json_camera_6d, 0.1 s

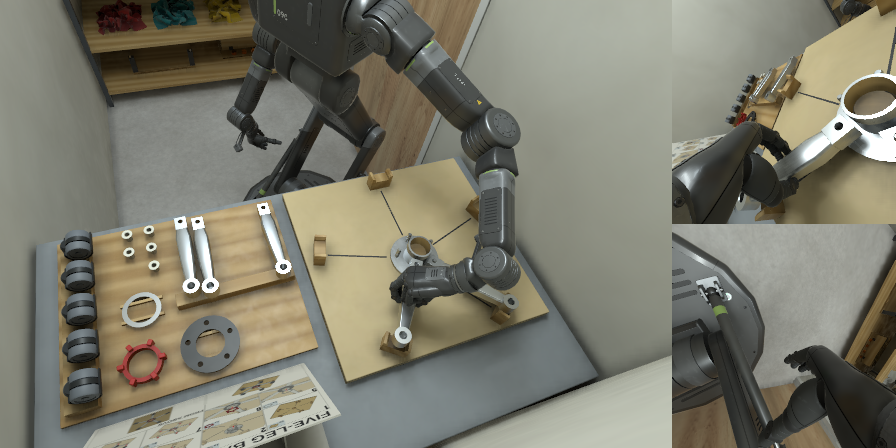R -260 -319 1711, 77 22 60, -62 -1 79, 96, tips 15 -12 123, 21 106 124, 4 106 125, -12 107 122, -28 104 102. L 163 168 954, -25 67 70, 93 36 -1, 28, tips 16 -23 124, 24 -66 125, 7 -66 125, -10 -43 56, -22 -42 51. Base. Camera 1776, 11 -54 -84
{"right": {"position": [-0.260, -0.319, 1.711], "rotation": [-0.179, 0.975, -0.133, -0.616, -0.006, 0.788], "gripper": 0.096, "thumb": [0.015, -0.012, 0.123], "index": [0.021, 0.106, 0.124], "middle": [0.004, 0.106, 0.125], "ring": [-0.012, 0.107, 0.122], "little": [-0.028, 0.104, 0.102]}, "left": {"position": [0.163, 0.168, 0.954], "rotation": [0.256, -0.651, 0.714, 0.934, 0.356, -0.011], "gripper": 0.028, "thumb": [0.016, -0.023, 0.124], "index": [0.024, -0.066, 0.125], "middle": [0.007, -0.066, 0.125], "ring": [-0.010, -0.043, 0.056], "little": [-0.022, -0.042, 0.051]}, "base": [0.000, 0.000, 0.000]}

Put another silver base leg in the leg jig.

{"right": {"position": [-0.260, -0.319, 1.711], "rotation": [-0.179, 0.975, -0.133, -0.615, -0.005, 0.789], "gripper": 0.096, "thumb": [0.015, -0.012, 0.123], "index": [0.021, 0.106, 0.124], "middle": [0.004, 0.106, 0.125], "ring": [-0.013, 0.107, 0.122], "little": [-0.028, 0.104, 0.102]}, "left": {"position": [0.161, 0.173, 0.962], "rotation": [0.260, -0.659, 0.706, 0.935, 0.356, -0.013], "gripper": 0.013, "thumb": [0.018, -0.048, 0.116], "index": [0.022, -0.052, 0.121], "middle": [0.006, -0.056, 0.121], "ring": [-0.010, -0.044, 0.056], "little": [-0.021, -0.042, 0.051]}, "base": [0.000, 0.000, 0.000]}
